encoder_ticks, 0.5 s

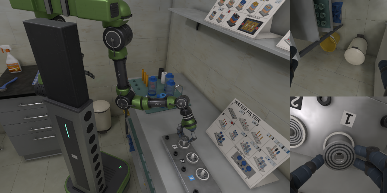R joints 83 -1 108 -22 -73 -147, 91 -650 93, 0 1 -100, 45 89 0, 44, tips 0 -31 145, 12 32 146, -12 30 146. L joints 6 -32 144 -23 -109 -64, 300 255 157, 41 -17 -90, -51 78 -37, 126, tips 0 75 145, 12 -74 147, -12 -74 147. Torso joints 748. Base. Camera -696 -703 883, 77 32 -56, 40 -91 4
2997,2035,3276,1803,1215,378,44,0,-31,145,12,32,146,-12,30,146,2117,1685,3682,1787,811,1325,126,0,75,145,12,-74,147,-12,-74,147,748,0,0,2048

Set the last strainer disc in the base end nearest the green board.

2996,2031,3276,1799,1222,384,29,0,-21,142,12,23,144,-12,23,144,2117,1685,3682,1787,811,1325,126,0,75,145,12,-74,147,-12,-74,147,748,0,0,2048
